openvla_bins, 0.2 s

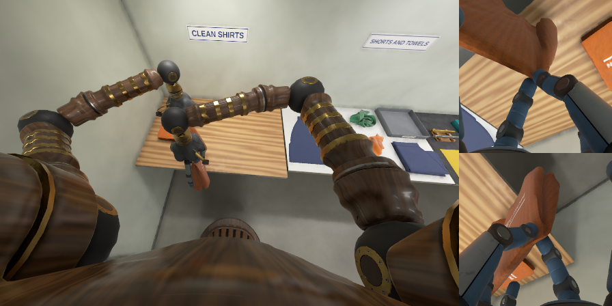R -167 34 716, -1 47 88, -100 3 -3, 2, tips 0 -8 179, 115 0 177, -1 13 181, -116 0 177. L -229 -161 826, 1 52 85, -100 4 -1, 0, tips 0 8 182, 116 0 177, 0 -10 184, -116 0 177. Base. Head 5 60. Camera 1873, 0 -50 -87

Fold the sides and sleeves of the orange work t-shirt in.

128 128 128 128 128 128 0 128 128 128 128 128 128 128 128 128 128 128 128 128 128 128 128 128 128 0 128 128 128 128 128 128 128 128 128 128 128 128 128 128 128 128 128
